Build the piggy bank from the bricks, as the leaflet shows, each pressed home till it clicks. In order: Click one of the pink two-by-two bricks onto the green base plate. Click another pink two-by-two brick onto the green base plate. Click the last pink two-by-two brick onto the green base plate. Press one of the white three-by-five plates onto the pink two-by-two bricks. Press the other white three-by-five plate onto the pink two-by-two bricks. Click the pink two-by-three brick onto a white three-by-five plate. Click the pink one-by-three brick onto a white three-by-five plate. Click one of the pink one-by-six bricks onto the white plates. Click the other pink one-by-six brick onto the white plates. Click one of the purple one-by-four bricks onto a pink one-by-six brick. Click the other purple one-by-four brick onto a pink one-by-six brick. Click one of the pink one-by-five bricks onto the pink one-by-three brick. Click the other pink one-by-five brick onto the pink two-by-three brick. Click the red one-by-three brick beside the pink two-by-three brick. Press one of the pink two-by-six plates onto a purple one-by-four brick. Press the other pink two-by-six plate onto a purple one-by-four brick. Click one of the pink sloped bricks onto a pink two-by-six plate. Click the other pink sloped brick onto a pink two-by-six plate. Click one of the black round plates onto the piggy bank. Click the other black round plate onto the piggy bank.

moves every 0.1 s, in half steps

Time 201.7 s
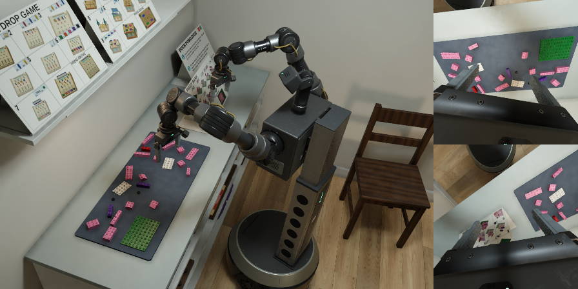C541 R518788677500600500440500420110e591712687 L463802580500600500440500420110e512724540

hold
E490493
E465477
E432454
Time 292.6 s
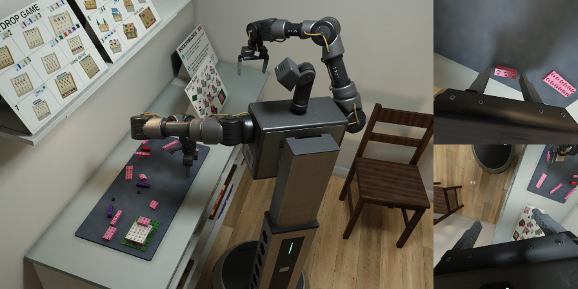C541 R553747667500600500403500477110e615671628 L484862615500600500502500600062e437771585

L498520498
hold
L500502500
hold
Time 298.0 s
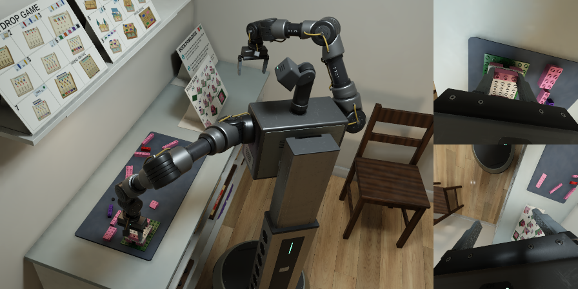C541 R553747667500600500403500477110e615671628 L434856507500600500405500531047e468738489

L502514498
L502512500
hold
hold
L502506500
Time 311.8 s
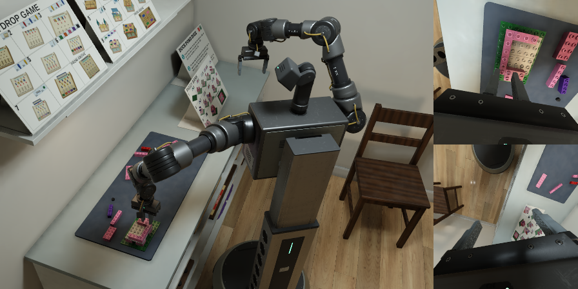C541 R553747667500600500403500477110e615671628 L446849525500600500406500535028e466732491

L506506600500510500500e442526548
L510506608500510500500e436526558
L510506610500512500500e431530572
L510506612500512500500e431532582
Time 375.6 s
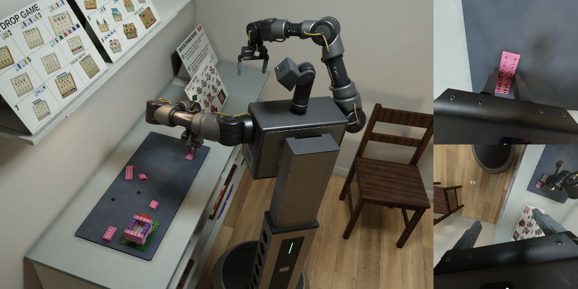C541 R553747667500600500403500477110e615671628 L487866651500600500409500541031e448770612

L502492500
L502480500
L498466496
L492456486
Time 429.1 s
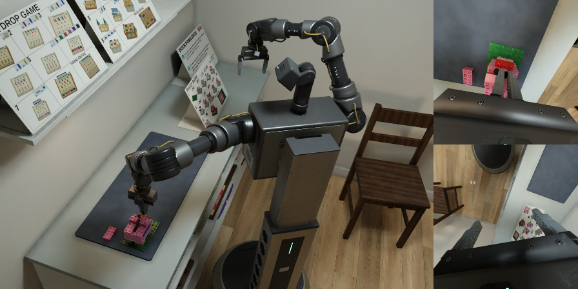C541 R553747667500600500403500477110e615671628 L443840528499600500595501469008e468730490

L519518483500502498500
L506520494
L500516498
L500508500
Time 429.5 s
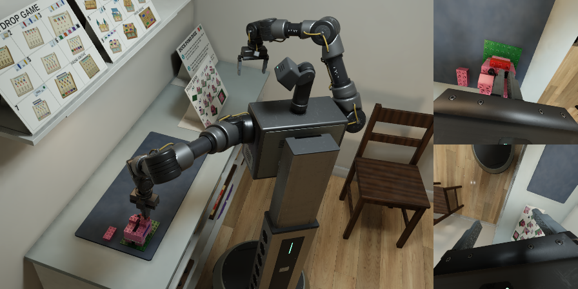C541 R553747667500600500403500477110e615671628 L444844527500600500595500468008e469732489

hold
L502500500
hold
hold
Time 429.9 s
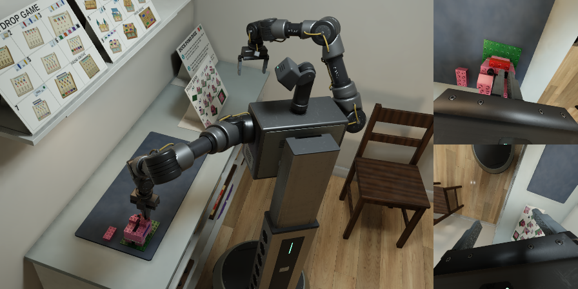C541 R553747667500600500403500477110e615671628 L445844527500600500595500468008e469732489

hold
L498500498
L498502496
L500502496
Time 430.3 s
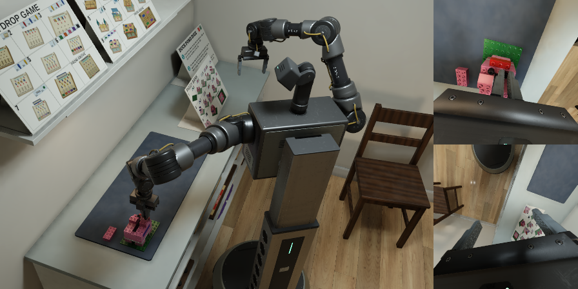C541 R553747667500600500403500477110e615671628 L444844526500600500595500468008e469732489

hold
L500502500
L500506500
L500510500
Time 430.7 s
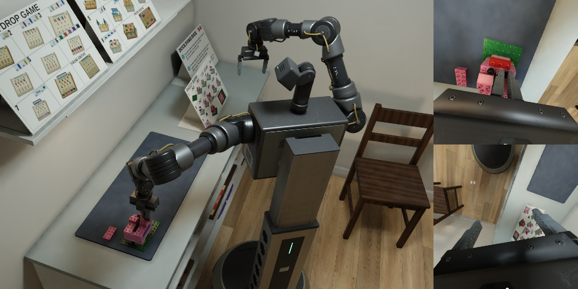C541 R553747667500600500403500477110e615671628 L444845526500600500595500468008e469733489

L500512500
L500512500
L502510500
L502512500500500500500
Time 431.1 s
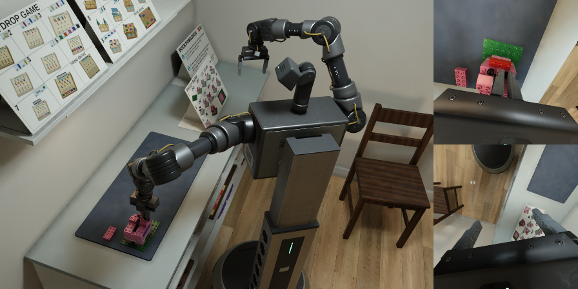C541 R554747667500600500403500477110e615671628 L444846526499600500595500468008e469733489

hold
hold
L502506500
L502502500
hold
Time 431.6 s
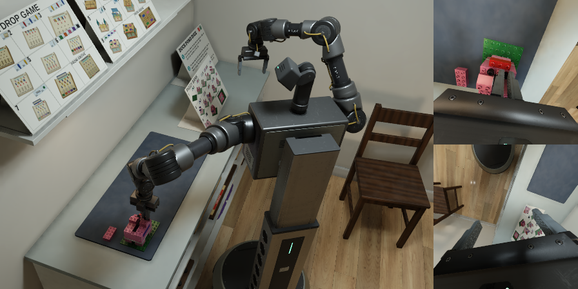C541 R553747667500600500403500477110e615671628 L444846526499600500595501468008e469733489

L502500500500500498510
L502500500500500500509
hold
hold
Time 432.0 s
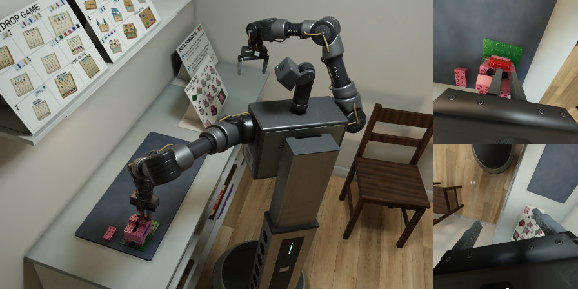C541 R553747667500600500403500477110e615671628 L444846526500600500595500468017e469733489

L500496500
L500478500e510488494
L502458504500500500511e512476498
L513450528e504470506
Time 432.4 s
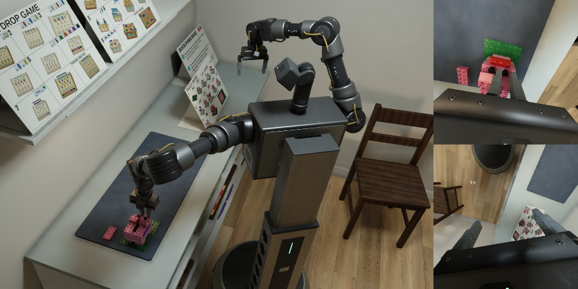C541 R553747667500600500403500477110e615671628 L444841526500600500595500468022e471731488

L526456559500500500522e483476521
L535470587e461490537
L538482601500500498513e442502550
L537490595
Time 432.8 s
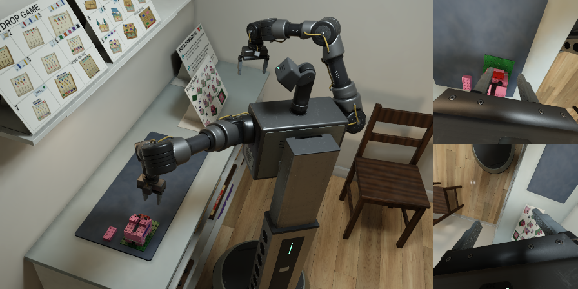C541 R553747667500600500403500477110e615671628 L451834542500600500595500468055e464728495

L533492583500500500505
L526494559
L519494539
L509496518
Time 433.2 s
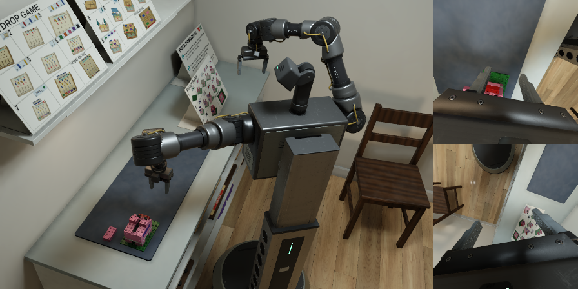C541 R553747667500600500403500477110e615671628 L456833555499600500595500468060e454729505

hold
hold
hold
hold
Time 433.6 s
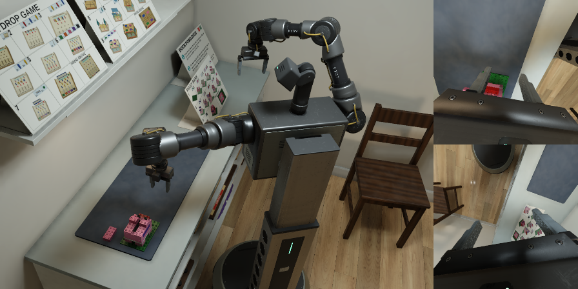C541 R553747667500600500403500477110e615671628 L456833556500600500595500468060e453729506

hold
hold
hold
hold
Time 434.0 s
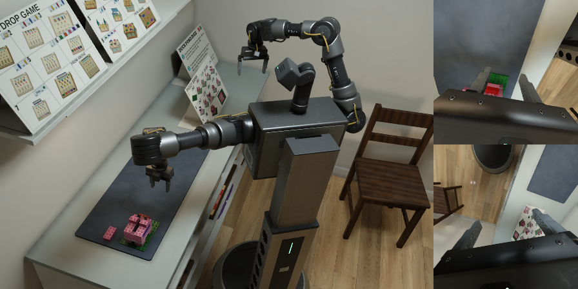C541 R553747667500600500403500477110e615671628 L456833556500600500595500468060e454729506

hold
hold
hold
hold
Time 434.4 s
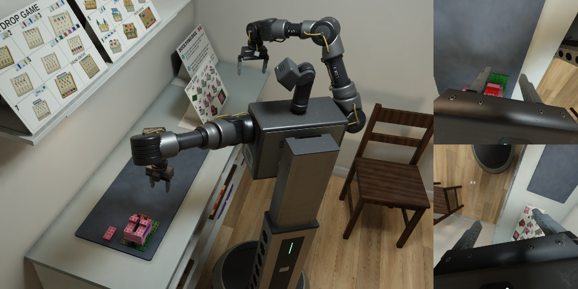C541 R553747667500600500403500477110e615671628 L456833556500600500595500468060e454729506

done
